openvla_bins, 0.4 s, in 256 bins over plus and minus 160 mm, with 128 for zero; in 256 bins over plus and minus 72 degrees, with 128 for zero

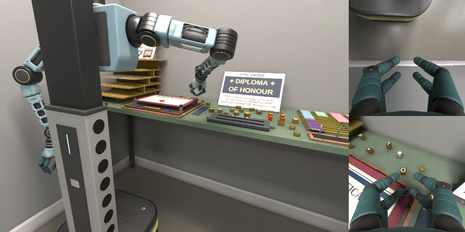R 147 -162 1178, -4 39 92, 100 1 4, 28, tips 18 -22 131, 19 22 131, -19 14 131, -19 -14 131. L -687 302 1007, -9 99 12, -38 7 -92, 25, tips 18 21 131, 19 -21 131, -19 -21 131, -19 21 131. Base. Camera 1074, 2 -96 -29

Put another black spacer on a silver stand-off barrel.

128 136 129 128 128 128 64 128 128 128 128 128 128 128 128 128 128 128 128 128 128 128 128 128 128 58 128 128 128 128 128 128 128 128 128 128 128 128 128 128 128
